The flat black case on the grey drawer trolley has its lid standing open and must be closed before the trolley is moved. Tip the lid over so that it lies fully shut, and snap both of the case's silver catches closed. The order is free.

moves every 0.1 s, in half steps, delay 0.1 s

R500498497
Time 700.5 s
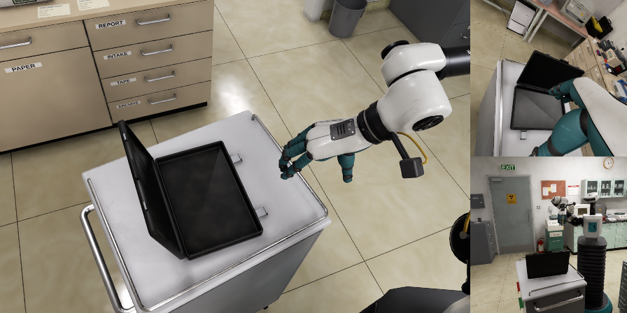C555 R547646344500600500400500506096t515488623i521606624m504606625r487607622l472604602e644599374

R500492497
R500480497e501488506
R500462497e502468504
R501448496e503454502
R501444496e503452500
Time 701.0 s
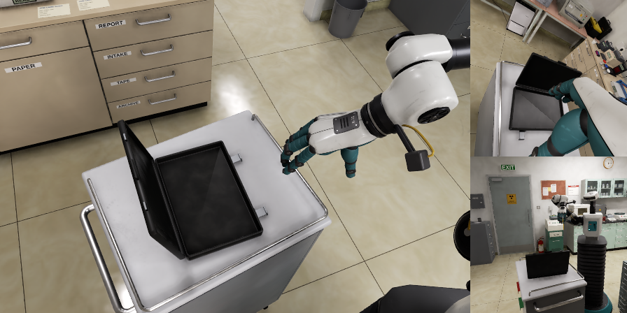C555 R547639344500600500400500506096t515488623i521606624m504606625r487607622l472604602e645592373

R498450496e500456503
R497454498e498460506
R497458498e500462507
R497458498e500462507
R497462498e498462509
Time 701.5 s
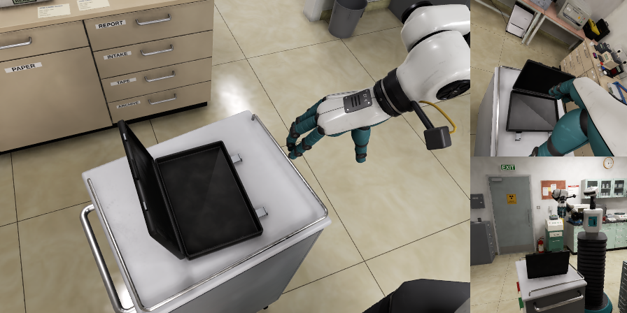C555 R547626344500600500400500506096t515488623i521606624m504606625r487607622l472604602e645579372

R497458498e498462509
R498462496e497464510
R498474496e498474513
R498490496
hold
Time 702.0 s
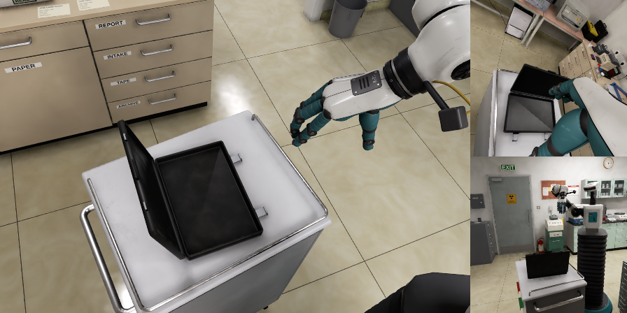C555 R547619344500600500400500506096t515488623i521606624m504606625r487607622l472604602e645570373

hold
hold
hold
hold
hold
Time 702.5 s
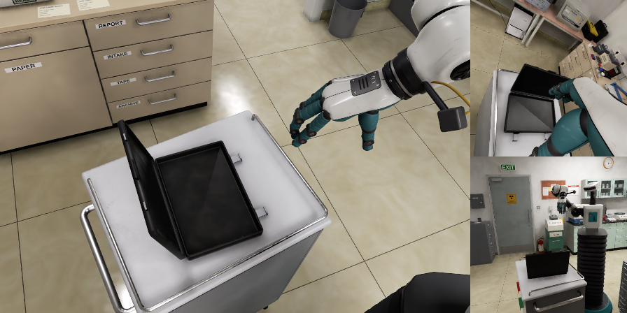C555 R547620344500600500400500506096t515488623i521606624m504606625r487607622l472604602e645571373

R498496493497502500500
R498496489491504498500
R499498482484504498500
R500498477480506497500
R500496470475510496500
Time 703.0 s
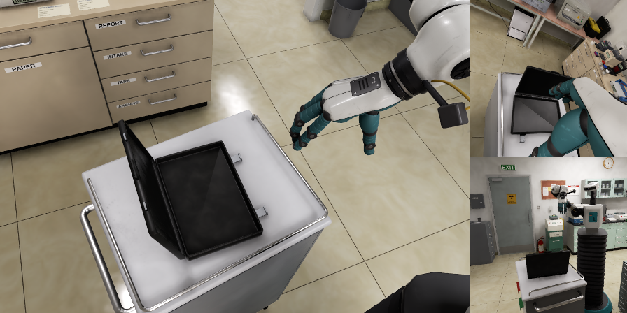C555 R547620341501599490400502509096t515488623i521606624m504606625r487607622l472604602e644572375

R501494466468512496500
R500492460460514493500
R501490456454514491500
R499486454451516489500
R500480453446520485500
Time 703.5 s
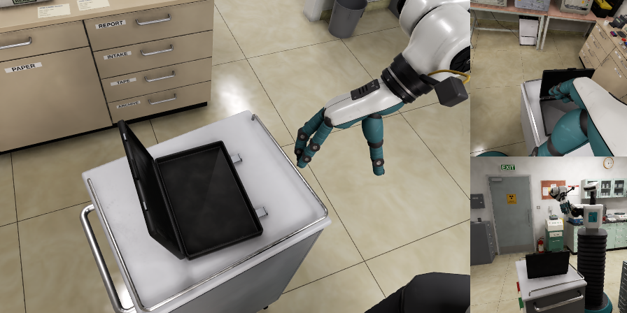C555 R548618330504589455403514519096t515488623i521606624m504606625r487607622l472604602e642577380

R501474451443522483500
R503466452438522479500
R502460454433522473500
R500454460429522467500
R498448466426522462500
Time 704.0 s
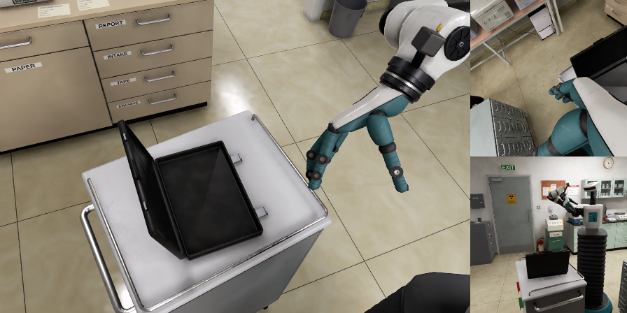C555 R549607317506549413414547520096t515488623i521606624m504606625r487607622l472604602e639585387

R498442473422522457500
R496440482421520451500
R495436494421516446500
R492436504420512440500
R486436515416508432500
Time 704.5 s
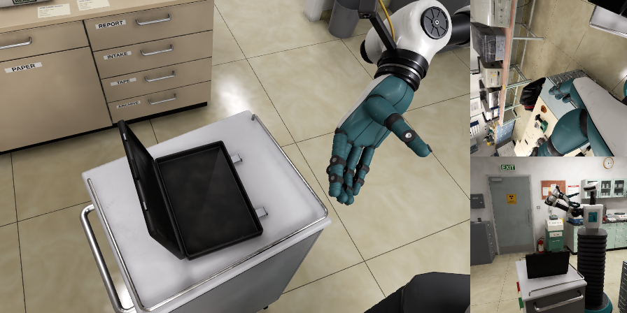C555 R548589314496478402448584484096t515488623i521606624m504606625r487607622l472604602e635599394

R482442527414504428500
R477446538413500425500
R473454547413494423500
R467464555410488420500
R457478561410484420500
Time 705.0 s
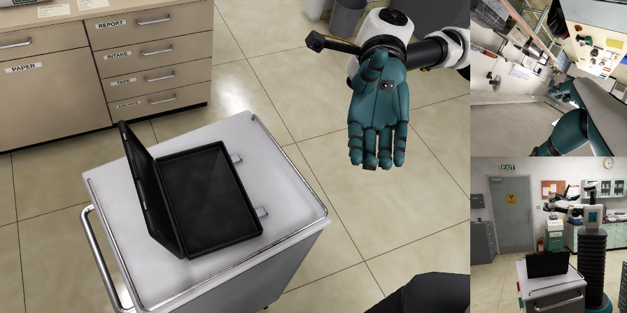C555 R540574329456427447512553416096t515488623i521606624m504606625r487607622l472604602e631618400

R443496567409484417500
R426514572414490418500
R419528572425500427500
R416538569444512438500
R417540571458520449500
